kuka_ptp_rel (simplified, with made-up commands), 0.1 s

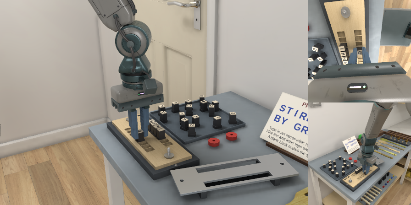R joints -20 36 -24 120 29 30 58, 489 -2 46, -1 0 -100, -99 -12 1, 14. Torso joints 480. Base. Camera 283 -721 440, 30 87 -39, 94 -34 -5

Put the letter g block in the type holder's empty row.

PTP_REL {A1 -0.06, A2 0.00, A3 -0.04, A4 0.01, A5 -0.03, A6 -0.02, A7 0.04}
GRIP(29.4)
